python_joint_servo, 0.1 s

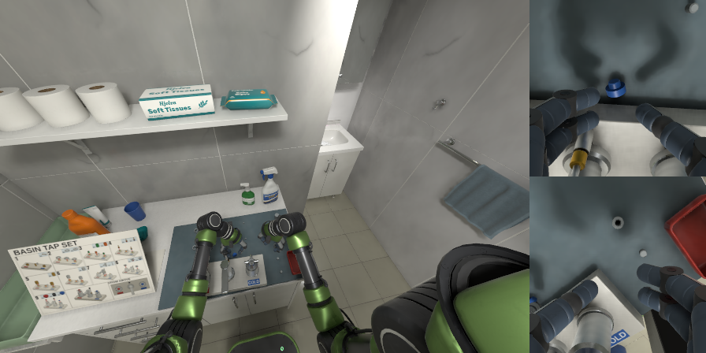R joints -8 -4 119 28 -85 138, 461 -114 1033, 1 0 -100, -57 -82 0, 34, tips 0 -26 145, 12 25 147, -12 25 147. L joints -13 11 90 41 -98 109, 489 53 968, -13 1 -99, -6 -100 0, 31, tips 0 25 145, 12 -24 146, -12 -24 146. Torso joints 781. Base. Camera 115 -16 1792, 71 -14 -69, -19 -98 0
right.servo_j([-0.144, -0.063, 2.068, 0.490, -1.487, 2.410])
right.gripper.move(0.034)
right.move_thumb(0.000, -0.026, 0.145)
right.move_index(0.012, 0.025, 0.147)
right.move_middle(-0.012, 0.025, 0.147)
left.servo_j([-0.222, 0.192, 1.571, 0.714, -1.715, 1.900])
left.gripper.move(0.031)
left.move_thumb(0.000, 0.025, 0.145)
left.move_index(0.012, -0.024, 0.146)
left.move_middle(-0.012, -0.024, 0.146)
torso.move(0.781)
base.move(0.000, 0.000, 0.000)

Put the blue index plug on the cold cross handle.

right.move_index(0.012, 0.025, 0.146)
left.servo_j([-0.226, 0.198, 1.545, 0.705, -1.710, 1.877])
left.move_index(0.012, -0.024, 0.147)
